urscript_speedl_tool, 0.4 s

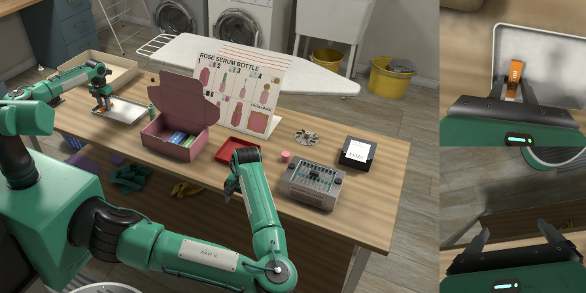R 75 966 832, 0 100 0, -89 0 46, 110. L -560 1025 1502, 1 100 0, 87 -1 -49, 38. Base. Camera 1045, 0 65 76, 100 1 0

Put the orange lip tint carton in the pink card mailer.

speedl(in_tool([0.000, 0.000, 0.000, 0.00, 0.00, 0.00]), a=5) # right
rq_move(0) # right
speedl(in_tool([-0.001, 0.002, -0.001, 0.00, -0.01, 0.01]), a=5) # left
rq_move(214) # left
set_base([0.000, 0.000, 0.000])
